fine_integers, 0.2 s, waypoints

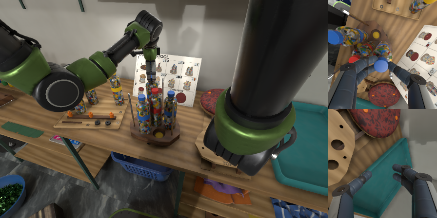R 531 -483 217, 52 -30 -80, 69 -40 60, 45, tips 0 -32 146, 12 30 147, -12 30 147. L 571 31 270, -2 0 -100, 94 33 -2, 20, tips 0 18 144, 12 -18 146, -12 -19 146. Base. Camera -35 -180 604, 74 18 -64, 24 -97 0
53058,-48316,21654,22053,12785,4291,4539,0,-3200,14557,1151,3048,14653,-1152,3048,14653,57110,3082,26982,-18161,-25505,209,1976,0,1807,14396,1151,-1844,14607,-1152,-1913,14620,0,0,0

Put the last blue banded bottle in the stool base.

53032,-48266,21686,22053,12788,4292,4574,0,-3173,14564,1152,3085,14660,-1151,3085,14660,57157,2695,24910,-18262,-25497,247,482,0,-1074,12901,1152,630,13513,-1152,769,13339,1,3,-4
